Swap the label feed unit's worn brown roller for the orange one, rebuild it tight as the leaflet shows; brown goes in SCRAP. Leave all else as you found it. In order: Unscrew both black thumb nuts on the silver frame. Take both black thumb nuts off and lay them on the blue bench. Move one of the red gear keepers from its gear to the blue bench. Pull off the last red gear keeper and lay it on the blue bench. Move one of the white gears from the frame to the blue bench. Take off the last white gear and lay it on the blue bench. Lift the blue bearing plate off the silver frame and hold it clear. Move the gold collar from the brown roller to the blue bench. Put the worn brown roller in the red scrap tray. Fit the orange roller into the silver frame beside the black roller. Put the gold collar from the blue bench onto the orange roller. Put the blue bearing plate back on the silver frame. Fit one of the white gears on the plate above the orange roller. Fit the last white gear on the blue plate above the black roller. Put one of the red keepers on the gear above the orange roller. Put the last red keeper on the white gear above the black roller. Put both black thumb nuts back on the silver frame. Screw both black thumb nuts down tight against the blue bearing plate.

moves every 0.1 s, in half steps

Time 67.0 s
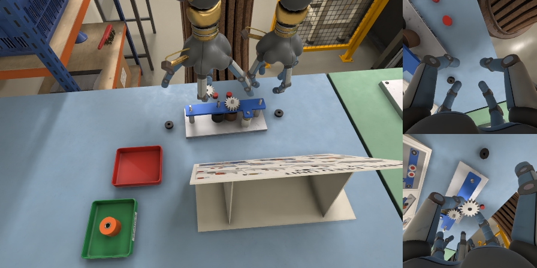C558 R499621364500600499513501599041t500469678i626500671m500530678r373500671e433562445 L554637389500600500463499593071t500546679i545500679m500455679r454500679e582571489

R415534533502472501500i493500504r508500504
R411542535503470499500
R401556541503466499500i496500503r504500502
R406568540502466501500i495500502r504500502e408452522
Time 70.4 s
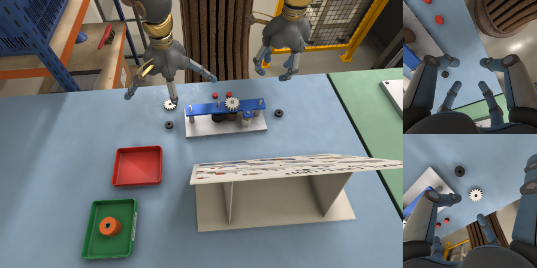C558 R474632374500600500475500597060t500460679i643500660m500540679r357500660e399544446 L558629395500600500463499593071t500546679i546500679m500455679r454500679e580571496

R596434476502496501500i503500497e553516439
R612454472500496500500i502500498r498500498e572522431
R618474470500496500500e582522430
R615488471500496500500e587518433
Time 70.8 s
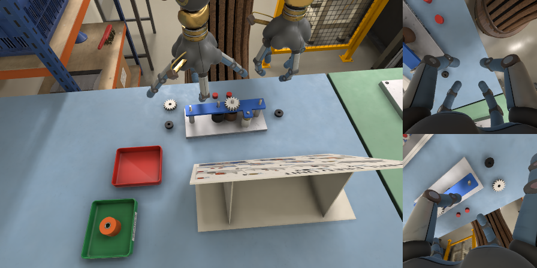C558 R498624367500600501472499596061t500460679i646500657m500540679r355500658e413548432 L558629395500600501463499593071t500546679i546500679m500455679r454500679e580571496

R611494473498496499500r499500499e591518445
R599500478498496499500e587518459
R586504481498496499500e573512464
R562508486
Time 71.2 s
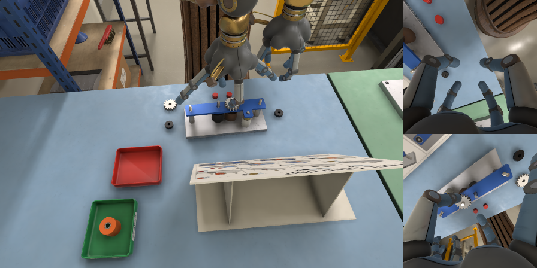C558 R518624362500600502470498595061t500460679i646500657m500540679r354500657e431551421 L558629395500600501463499593071t500546679i546500679m500455679r454500679e580571496

R537512492
R516510496
hold
R499498502
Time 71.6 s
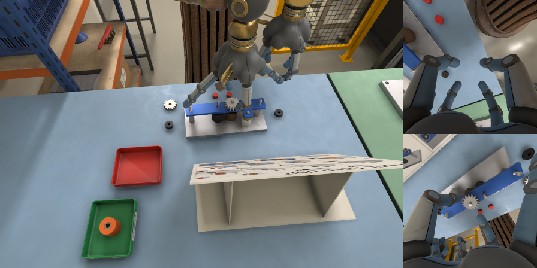C558 R521626361500600501470499595061t500460679i646500657m500540679r354500657e435551419 L558629395500600501463499593071t500546679i546500679m500455679r454500679e580571497

hold
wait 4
L501500503
hold
hold
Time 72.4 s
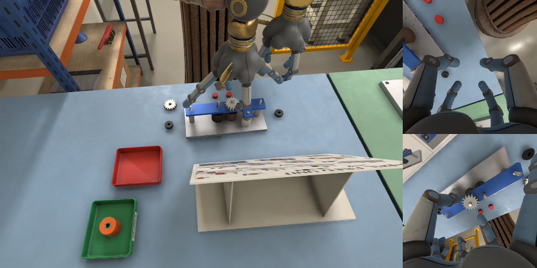C558 R521626361500600501470499595061t500460679i646500657m500540679r354500657e435552419 L558629395500600501463499593071t500546679i546500679m500455679r454500679e580571497

R501506503497498501500
R501514503
R501522503
R501526503
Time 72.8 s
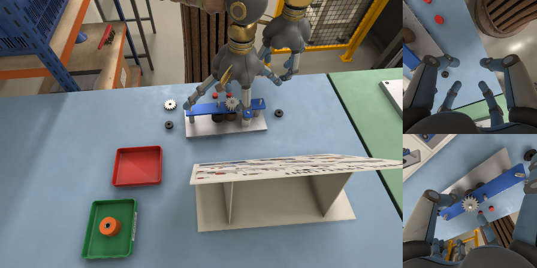C558 R521629361500600500469500595061t500460679i646500657m500540679r354500657e435552420 L558629395500600501463499593071t500546679i546500679m500455679r454500679e580571497

R500520504
R501510503t500502500m500497500
R501504503t500505500m500495500
R501502503
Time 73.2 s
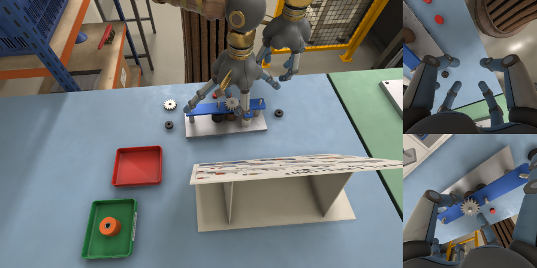C558 R521632361500600500469500595056t500462679i646500657m500538679r354500657e435552420 L558629395500600501463499593071t500546679i546500679m500455679r454500679e580571497

Rt500505500m500495500
Rt500505500m500495500
Rt500505500m500495500
Rt500505500m500495500
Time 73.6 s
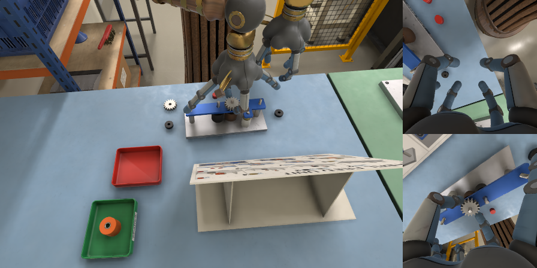C558 R521632361500600500469500595046t500467679i646500657m500533679r354500657e435552420 L558629395500600501463499593071t500546679i546500679m500455679r454500679e580571497

Rt500501500m500497499
Rt500505497i497500503m500492496r503500503
R501500503t500508495i493500506m500486493r507500506
Rt500510495i492500506m500485493r508500506
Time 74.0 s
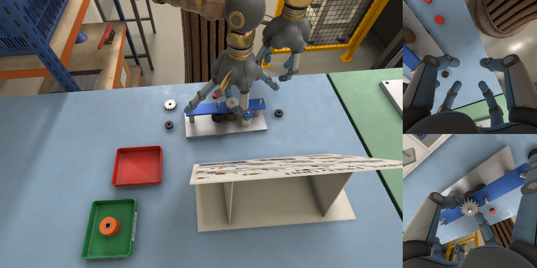C558 R521633361500600500469500595042t500469678i642500661m500530678r358500661e435552420 L558629395500600501463499593071t500546679i546500679m500455679r454500679e580571497

Rt500510496i492500506r508500506
Ri492500506r508500506
Ri492500505r508500505
R501498503i492500505r508500505
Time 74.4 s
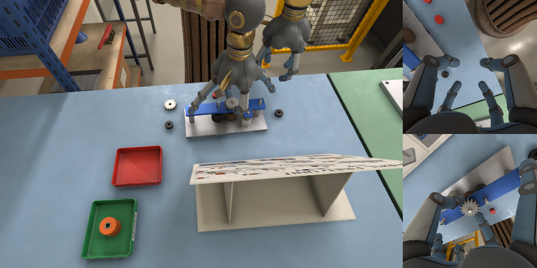C558 R521633361500600500469500595041t500469678i631500668m500530678r369500668e435552420 L558629395500600501463499593071t500546679i546500679m500455679r454500679e580571497

R501492503i492500505r508500505
R501484503i492500505r508500505
R501466503i492500505r508500505
R501444503i491500504r509500504
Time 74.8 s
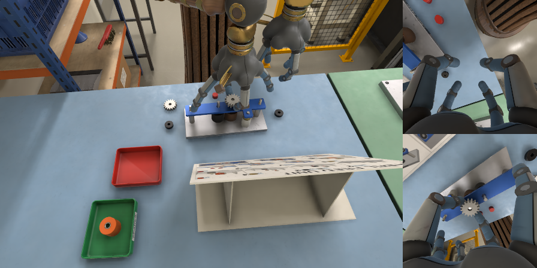C558 R521627361500600499469501595041t500469678i622500674m500530678r378500674e435552420 L558629395500600501463499593071t500546679i546500679m500455679r454500679e580571497

R503434502i493500503r507500504
R510438499i495500502r505500502
R525456494
R545482483 L502500501
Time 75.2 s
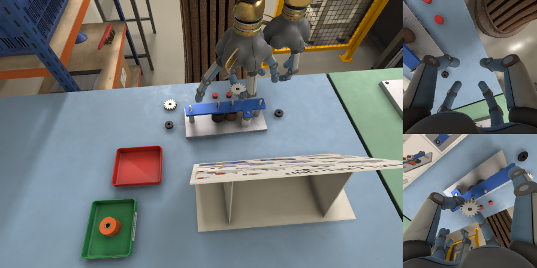C558 R524616360500600499469501595041t500469678i617500676m500530678r384500677e435549416 L558629395500600501463499593071t500546679i546500679m500455679r454500679e580571497

R569508474
R588530466e573466429
R597542463e579454422
R595546461e590462435
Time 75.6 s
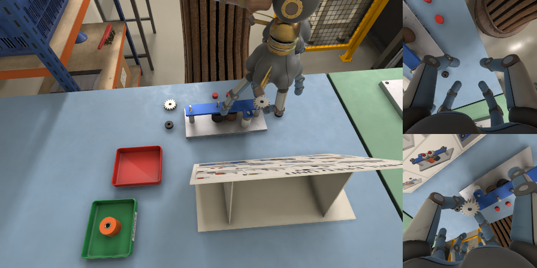C558 R543624352499600501469499595041t500469678i616500676m500530678r384500677e450543402 L558630395500600501463499593071t500546679i546500679m500455679r454500679e580571496

R593550465e600474457
R585556467
R577562469
R557566476
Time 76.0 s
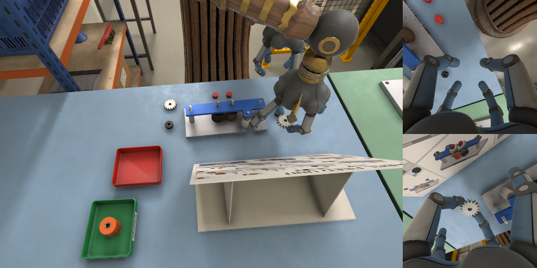C558 R561637344499600501469499595041t500469678i616500676m500530678r384500677e473537395 L559629395500600501463499593071t500546679i546500679m500455679r454500679e580571497

R534566486
R515562495
R503554499
R497540501
